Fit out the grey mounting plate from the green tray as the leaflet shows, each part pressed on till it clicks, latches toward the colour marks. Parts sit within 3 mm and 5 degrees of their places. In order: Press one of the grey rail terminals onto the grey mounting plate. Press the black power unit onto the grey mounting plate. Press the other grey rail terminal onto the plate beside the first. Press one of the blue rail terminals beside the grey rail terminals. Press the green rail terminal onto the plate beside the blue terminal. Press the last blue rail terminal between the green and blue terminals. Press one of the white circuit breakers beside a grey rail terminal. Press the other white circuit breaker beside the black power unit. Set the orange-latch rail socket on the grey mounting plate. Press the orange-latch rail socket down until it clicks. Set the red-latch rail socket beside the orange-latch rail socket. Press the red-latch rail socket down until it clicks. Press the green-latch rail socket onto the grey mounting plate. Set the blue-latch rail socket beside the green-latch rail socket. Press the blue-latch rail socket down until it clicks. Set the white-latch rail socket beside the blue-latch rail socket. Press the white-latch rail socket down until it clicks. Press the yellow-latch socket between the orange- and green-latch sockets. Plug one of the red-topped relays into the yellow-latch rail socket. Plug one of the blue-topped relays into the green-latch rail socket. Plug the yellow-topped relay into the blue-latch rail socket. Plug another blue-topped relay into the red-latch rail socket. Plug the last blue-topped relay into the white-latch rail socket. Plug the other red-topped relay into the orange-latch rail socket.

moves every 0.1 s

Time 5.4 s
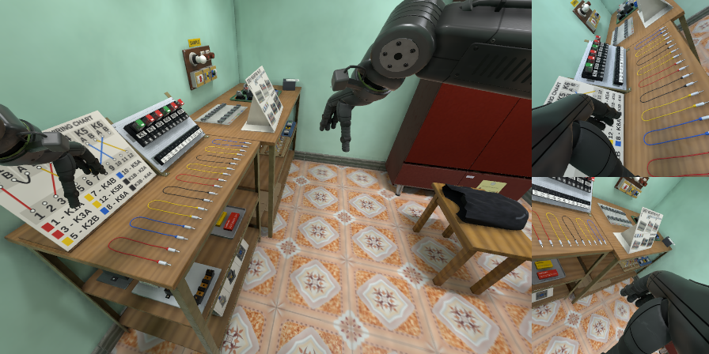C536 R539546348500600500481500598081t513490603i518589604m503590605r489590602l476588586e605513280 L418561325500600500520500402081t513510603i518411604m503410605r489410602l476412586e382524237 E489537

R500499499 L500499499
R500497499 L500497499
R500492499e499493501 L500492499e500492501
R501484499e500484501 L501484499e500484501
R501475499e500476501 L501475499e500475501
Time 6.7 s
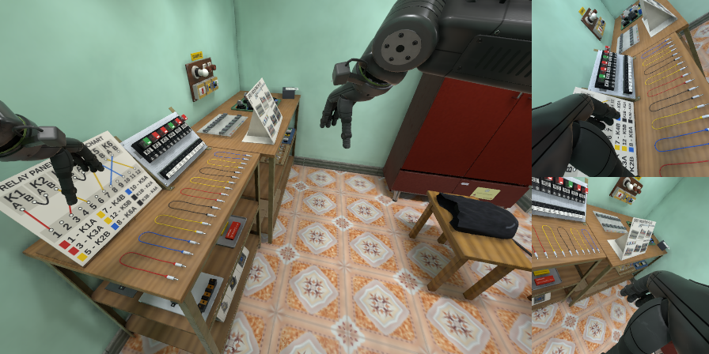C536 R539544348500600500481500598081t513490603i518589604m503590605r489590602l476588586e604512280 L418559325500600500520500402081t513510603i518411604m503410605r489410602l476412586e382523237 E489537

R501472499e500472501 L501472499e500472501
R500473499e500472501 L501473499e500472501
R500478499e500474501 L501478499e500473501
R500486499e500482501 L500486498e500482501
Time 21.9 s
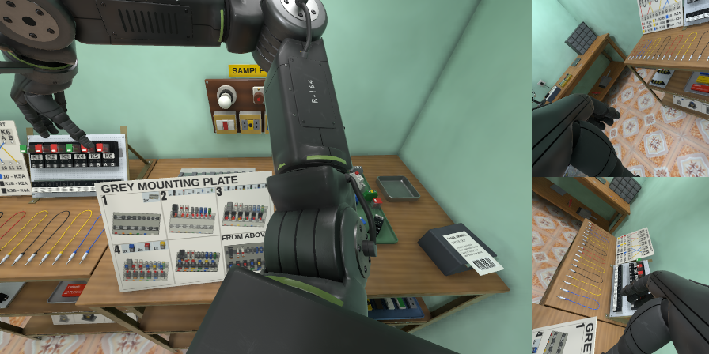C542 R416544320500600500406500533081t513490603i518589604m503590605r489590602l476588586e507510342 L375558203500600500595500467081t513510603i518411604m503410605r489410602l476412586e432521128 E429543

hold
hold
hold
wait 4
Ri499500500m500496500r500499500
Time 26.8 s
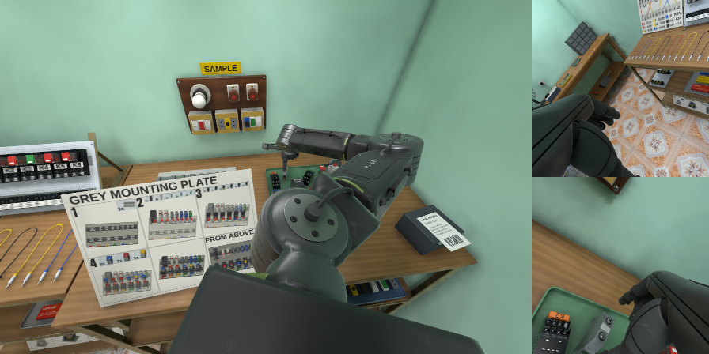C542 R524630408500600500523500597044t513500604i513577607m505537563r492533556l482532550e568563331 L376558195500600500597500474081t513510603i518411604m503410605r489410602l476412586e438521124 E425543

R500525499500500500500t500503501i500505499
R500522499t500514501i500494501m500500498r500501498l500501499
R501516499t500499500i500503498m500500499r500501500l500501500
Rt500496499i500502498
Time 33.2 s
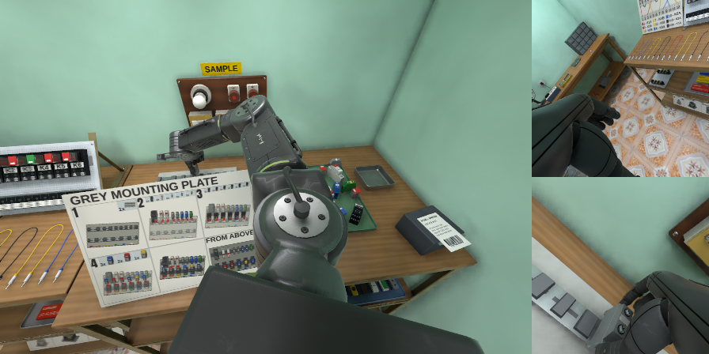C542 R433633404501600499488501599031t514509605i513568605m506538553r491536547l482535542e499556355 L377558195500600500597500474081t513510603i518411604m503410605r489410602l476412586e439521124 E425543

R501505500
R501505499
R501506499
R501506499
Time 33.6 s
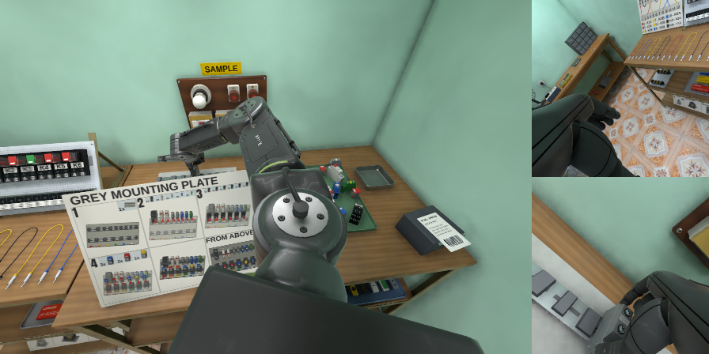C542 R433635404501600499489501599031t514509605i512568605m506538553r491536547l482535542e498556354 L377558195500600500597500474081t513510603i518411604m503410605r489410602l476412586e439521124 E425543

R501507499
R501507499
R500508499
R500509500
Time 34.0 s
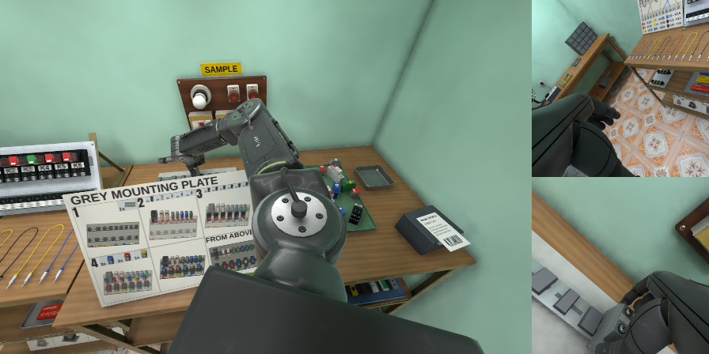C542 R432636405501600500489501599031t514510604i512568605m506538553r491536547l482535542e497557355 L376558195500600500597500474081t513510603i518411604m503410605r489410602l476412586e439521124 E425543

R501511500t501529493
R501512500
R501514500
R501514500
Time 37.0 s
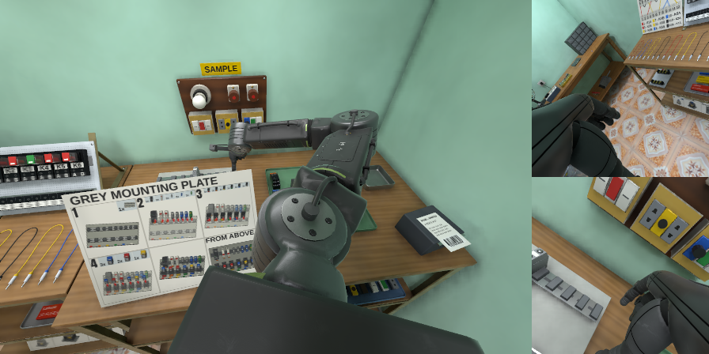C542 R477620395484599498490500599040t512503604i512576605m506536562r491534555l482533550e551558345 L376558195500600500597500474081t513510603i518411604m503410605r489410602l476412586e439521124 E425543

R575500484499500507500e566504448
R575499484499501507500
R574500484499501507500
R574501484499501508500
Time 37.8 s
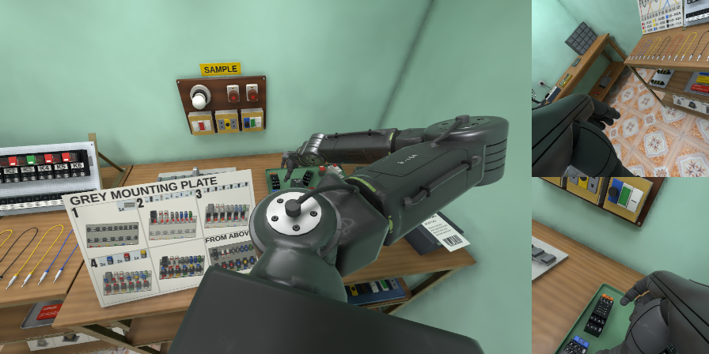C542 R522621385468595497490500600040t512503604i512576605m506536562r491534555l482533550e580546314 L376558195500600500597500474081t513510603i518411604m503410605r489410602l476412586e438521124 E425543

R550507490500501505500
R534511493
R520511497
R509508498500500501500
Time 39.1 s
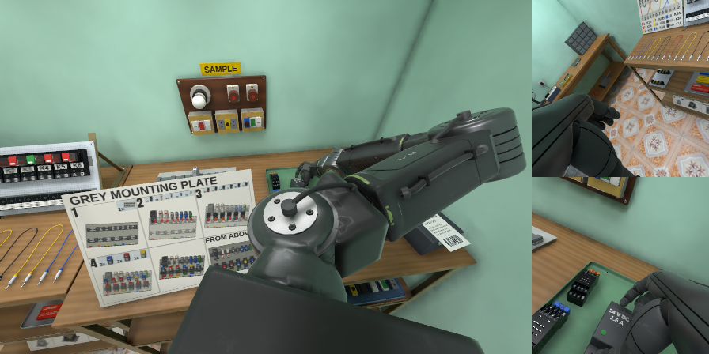C542 R533631383464593497491500600039t512504604i512574605m506536562r491534555l482533550e581543312 L376558195500600500597500474081t513510603i518411604m503410605r489410602l476412586e438521124 E425543

R500508499
hold
hold
hold
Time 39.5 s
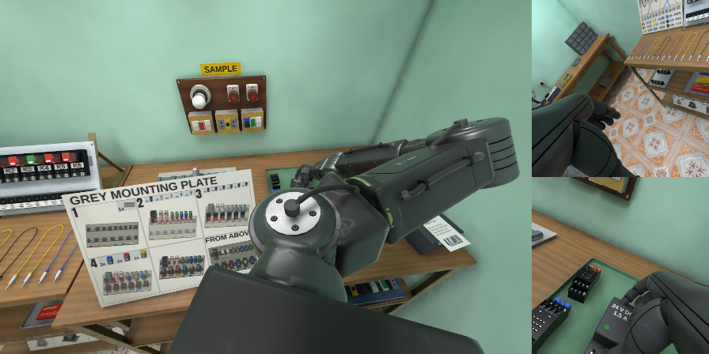C542 R533633383464593497491500600039t512504604i512574605m506536562r491534555l482533550e581546312 L376558195500600500597500474081t513510603i518411604m503410605r489410602l476412586e438521124 E425543

Rt500503500i500495500
Rt500505500i500493500
Rt500505500
Rt500505500i500495500
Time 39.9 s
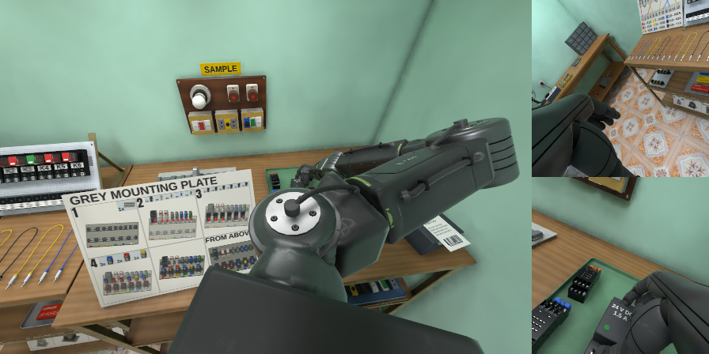C542 R533633383464593497491500600031t512509604i512568605m506536562r491534555l482533550e581546312 L376558195500600500597500474081t513510603i518411604m503410605r489410602l476412586e438521124 E425543

Rt500504500i500495500
Rt500505500i501500500
Rt501500500i501500500
Rt501509499i502490499r500500499l501500499
Rt501519497i502479496m500500498r500500497l501500498
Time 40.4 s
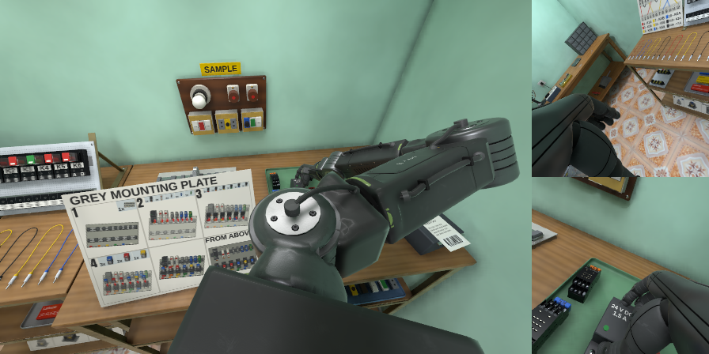C542 R533633383464593497491500600027t513512604i513565605m506536562r491534555l482533550e581546312 L376558195500600500597500474081t513510603i518411604m503410605r489410602l476412586e438521124 E425543

Rt502527494i503472493m500500497
Ri503474493l501500498
R501494499t502528493i503473492m500500497r500500498l501500498
R500486499r500500498
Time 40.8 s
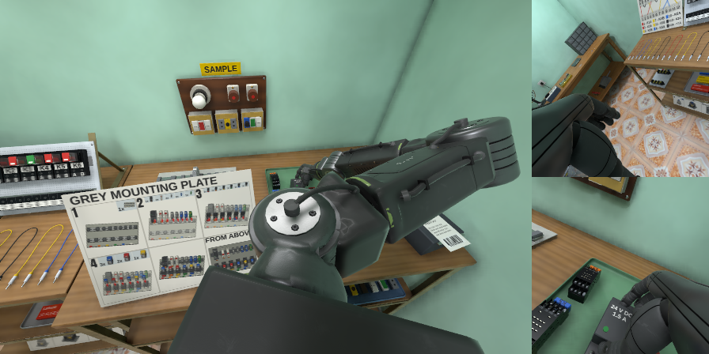C542 R533633383464593497491500600025t512512604i512564605m506536558r492534552l483533547e581546312 L376558195500600500597500474081t513510603i518411604m503410605r489410602l476412586e438521124 E425543

R499475500t503528493m500500497r500500498l500500498
R494466500500500501500
R482461502499500504500m500500497r500500498l500500498
R468461504499499507500
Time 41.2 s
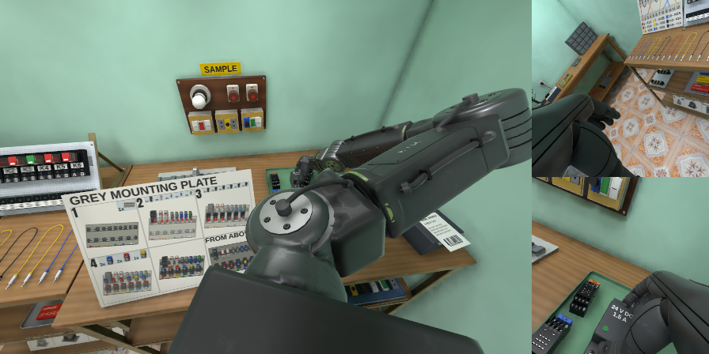C542 R530622384462593497491500600025t513512604i512563605m506536555r492534550l482533545e580536312 L376558195500600500597500474081t513510603i518411604m503410605r489410602l476412586e438521124 E425543

R452466506499499511500
R440474507499499513500t502528493m500501499r500501498l500501499
R434482508499499514500
R431488508499499513500
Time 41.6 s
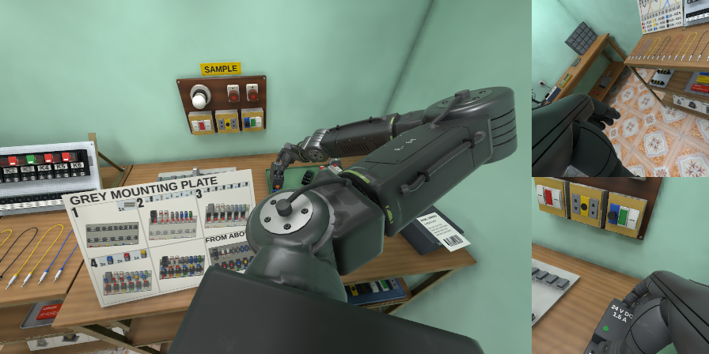C542 R511614386451587495490500599026t513512604i512563605m506537553r492534548l482534544e578537316 L376558195500600500597500474081t513510603i518411604m503410605r489410602l476412586e438521124 E425543

R430492508499499512500
R429495509499500511500m500501499r500501499l500501499
R428497509500500510500
R428498509500500508500
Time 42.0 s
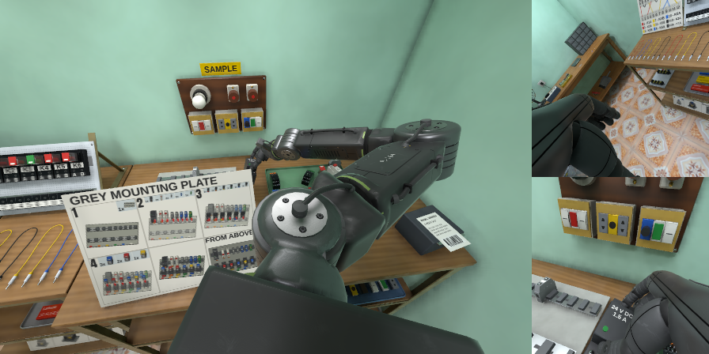C542 R488613389441580493489501599026t513512604i512563605m506538553r492535547l482535543e574553324 L376558195500600500597500474081t513510603i518411604m503410605r489410602l476412586e438521124 E425543

R428498509500500506500
R428498508
R428498508e453518540
R428498508501499499500e446508541
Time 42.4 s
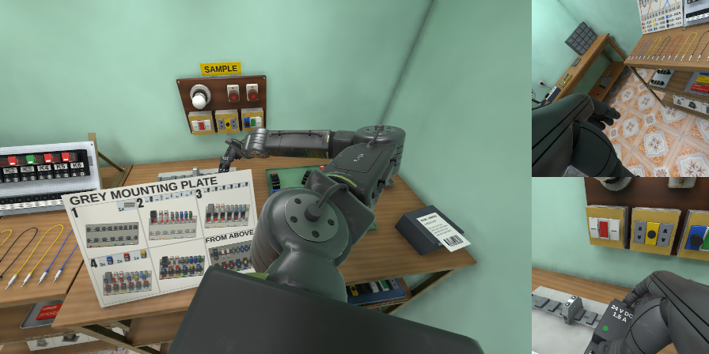C542 R464613392437578493489501599026t513512604i512563605m506538552r492535547l482535543e562562337 L376558195500600500597500474081t513510603i518411604m503410605r489410602l476412586e438521124 E425543

R428497508501499497500e439498541
R428497509502499495500
R428497508502500493500
R427499508502500491500
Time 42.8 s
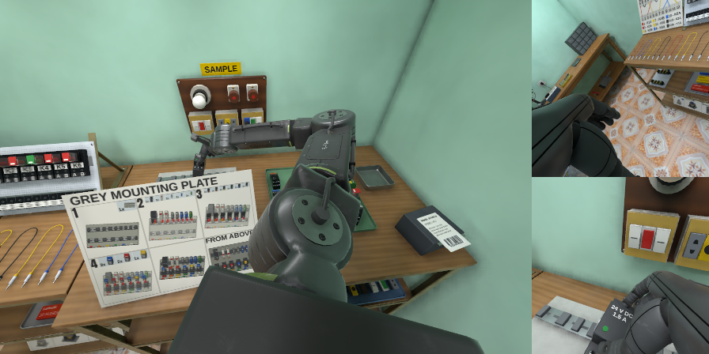C542 R444613395441580493488500599026t513512604i511564605m506538552r492535547l482535543e542560349 L376558195500600500597500474081t513510603i518411604m503410605r489410602l476412586e439521124 E425543

R427500508502500489500t501528493r500501500
R426503508502500488500e408478515 Le500500500
R427508507502500487500
R429514506502500486500
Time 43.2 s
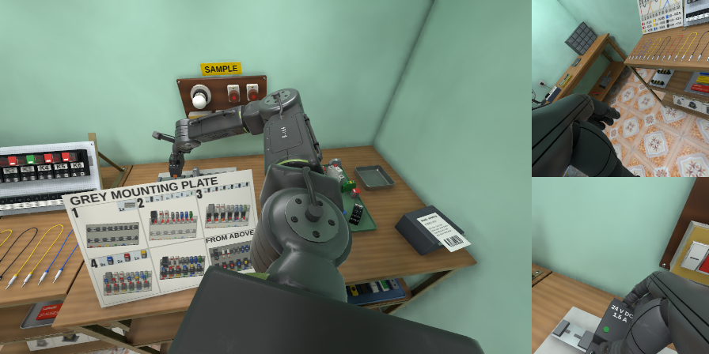C542 R418614399453588494488500599026t512512604i511564605m506538552r492536547l482535543e514552356 L376558195500600500597500474081t513510603i518411604m503410605r489410602l476412586e439521124 E425543

R438522504502499487500
R449527503502499490500
R467529501502500493500
R483528500
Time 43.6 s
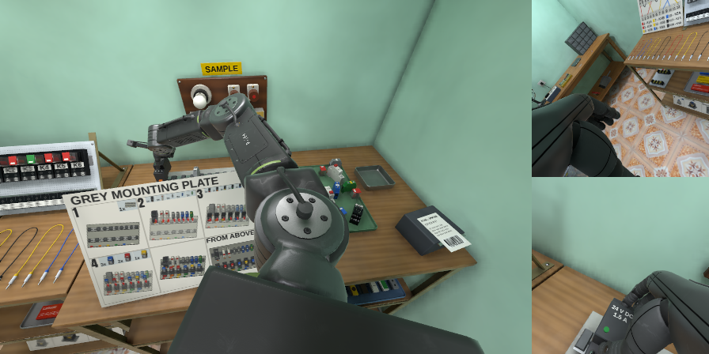C542 R403622400463593495487500599026t512512604i512564605m506538552r492536547l482535543e489554352 L377558195500600500597500474081t513510603i518411604m503410605r489410602l476412586e440521124 E425543

R495520500
hold
R502504500500500500500
R501500499
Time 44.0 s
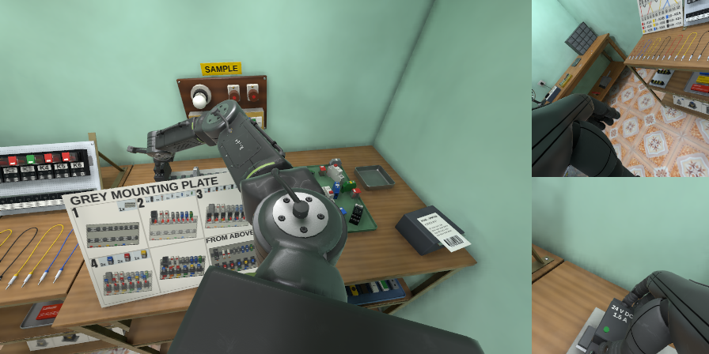C542 R401627400464593496487500599026t512512604i512564605m506538552r492536547l482535543e484556350 L377558195500600500597500474081t513510603i518411604m503410605r489410602l476412586e439521123 E425543

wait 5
R502498499
hold
hold
hold
hold
R502499499
R502500499
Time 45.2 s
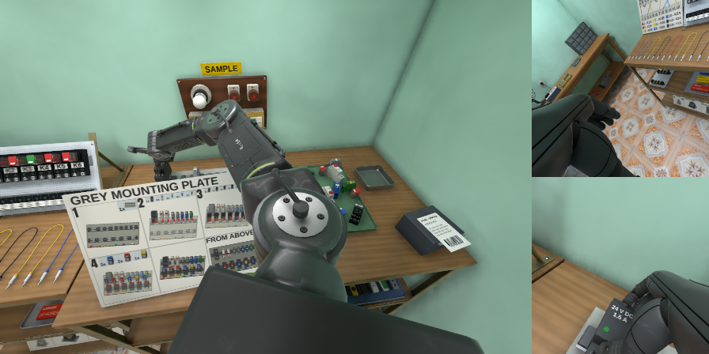C542 R401627400464593495487500599026t512512604i512564605m506538552r492536547l482535543e484557350 L377558195500600500597500474081t513510603i518411604m503410605r489410602l476412586e439521124 E425543

R502502499500500501500
R501504499
R501505499
R501505499
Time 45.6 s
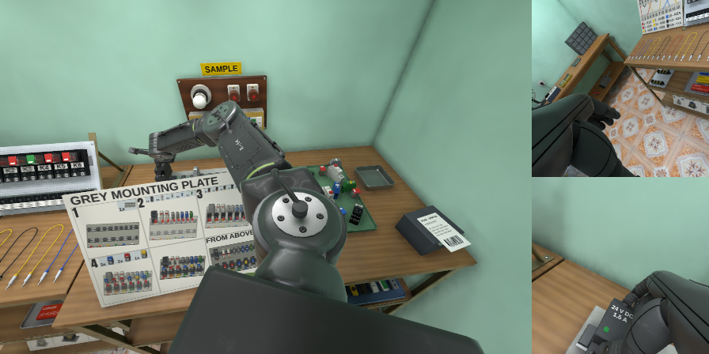C542 R402628400463593495487500599026t512512604i512564605m506538552r492536547l482535543e484557350 L377558195500600500597500474081t513510603i518411604m503410605r489410602l476412586e439521124 E425543

R501505499
R501505499
R501506498
R501506498
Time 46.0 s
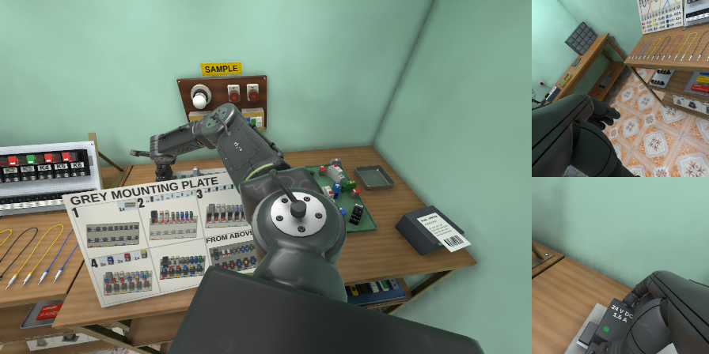C542 R402631400463593495487500599026t512512604i512564605m506538552r492536547l482535543e484559350 L377558195500600500597500474081t513510603i518411604m503410605r489410602l476412586e439521124 E425543

R501506499
R501506499
R502508499
R502510499
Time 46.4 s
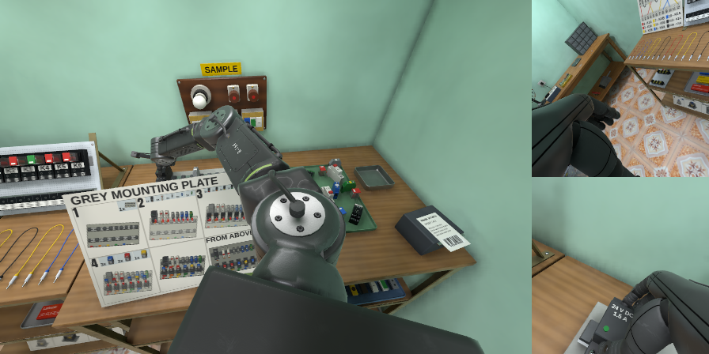C542 R401632401463593495487500599026t512512604i512564605m506538552r492536547l482535543e483560350 L377558195500600500597500474081t513510603i518411604m503410605r489410602l476412586e439521124 E425543

R501512499
R501514499e492504496
R501515499
R500500500
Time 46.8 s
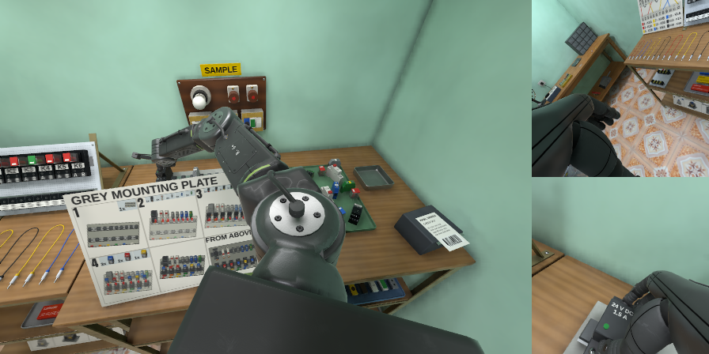C542 R401633401462593496487499599026t513514604i512565605m506538552r492536547l482535543e481560350 L376559195500600500597500474081t513510603i518411604m503410605r489410602l476412586e438521125 E425543

hold
hold
R501501500t502526493
hold
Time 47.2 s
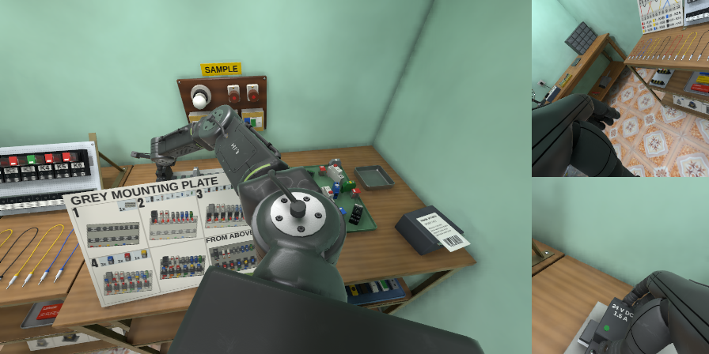C542 R401632401463593495487500599026t512513604i512564605m506538552r492536547l482535543e482559350 L376559195500600500597500474081t513510603i518411604m503410605r489410602l476412586e439521124 E425543

hold
R502502499t502518497i503482497
R502501498t500504500i500496500
R501500498t500499500i500501500
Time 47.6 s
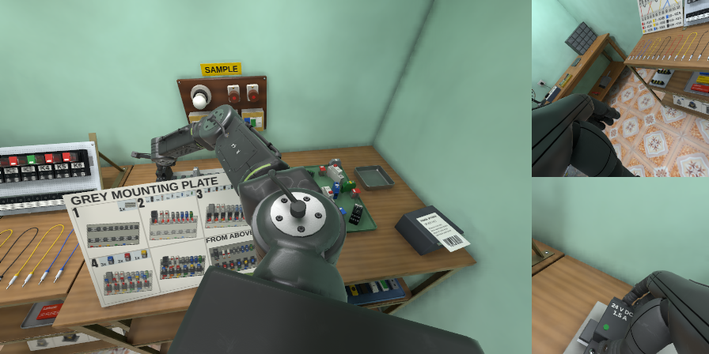C542 R401632401463593495487500599027t513512604i512566605m506538552r492536547l482535543e482559350 L377559195500600500597500474081t513510603i518411604m503410605r489410602l476412586e439521124 E425543

R501498499t499498500i499501500
R501493499t500498500i500501500
R503486499500501500500t500498500i500501500
R513482500500503500500t500494500i500506500m500499502r500500501l500500501
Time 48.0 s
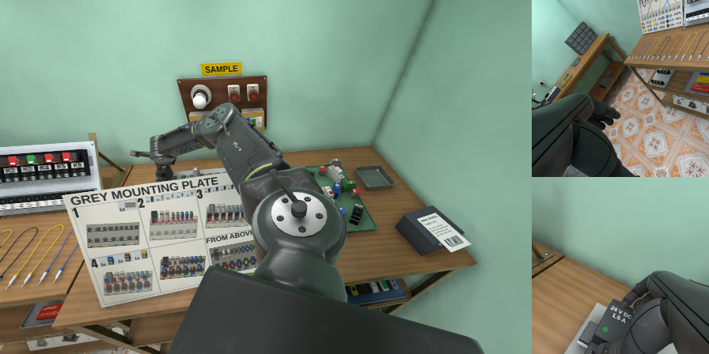C542 R402631400463593495487500599030t513510604i512568605m506538552r492536547l482535543e483558350 L377558195500600500597500474081t513510603i518411604m503410605r489410602l476412586e439521124 E425543

R525481502500506500500t500489500i501511500m500499506r500497503l500499503
R541485503500510500500t500491500i501509500m500498506r500499504
R552488505499513500500m500499506r500499503l501499504
R563492506499516500500m500500504r499501504l500500503
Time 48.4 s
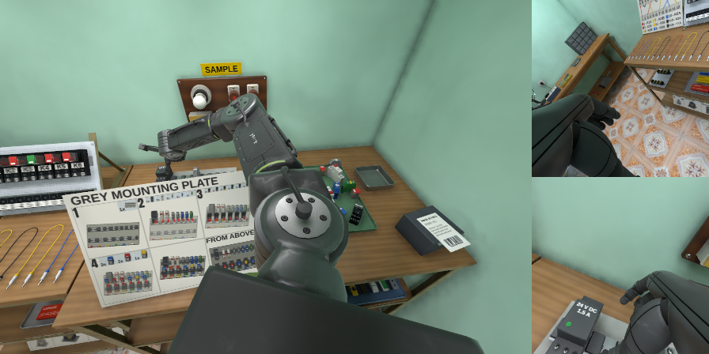C542 R414625402463593499499500600044t513500604i512578605m506536560r492535551l482534547e494554354 L377558195500600500597500474081t513510603i518411604m503410605r489410602l476412586e439521124 E425543

R568494507499517500500m500500503
R572496507500518500500
R573498507500519499500r500500502l500500501
R573499507500519499500
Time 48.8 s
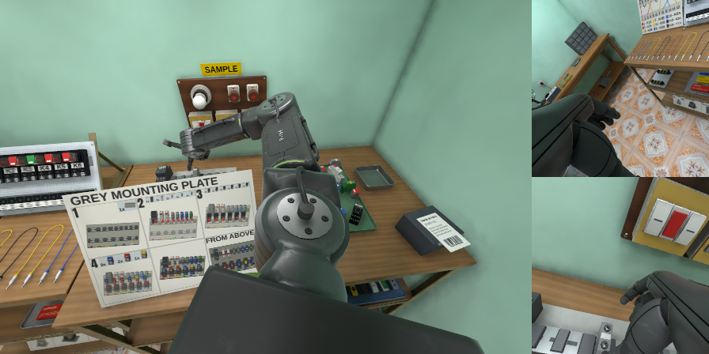C542 R437624405464593507519500598045t513500604i513578605m506536562r491535554l481534549e513554356 L377558195500600500597500474081t513510603i518411604m503410605r489410602l476412586e439521124 E425543

R573500507500519499500
R573500507499519500500r500499501
R574500507499519500500
R574499507500519500500e548505487
